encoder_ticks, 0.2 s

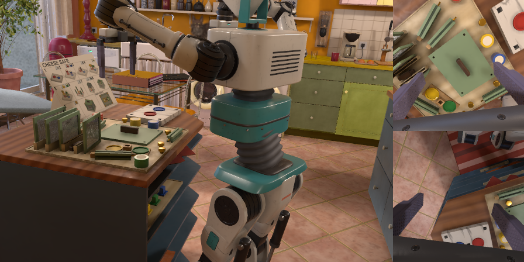R joints 129 47 -94 119 -55 98 -107, 328 -177 1156, 0 0 -100, 0 100 0, 128. L joints 117 28 -108 72 -66 93 -139, 543 187 1108, 0 0 -100, 0 -100 0, 128. Torso joints 394. Base. Camera -623 1006 1356, 64 -70 -32, -73 -68 5
3516,2583,974,3396,1423,3167,832,128,3383,2365,815,2868,1299,3105,466,128,394,0,0,2048

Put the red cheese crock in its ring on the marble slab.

3516,2580,975,3393,1423,3168,831,128,3383,2367,815,2870,1299,3105,467,128,394,0,0,2116
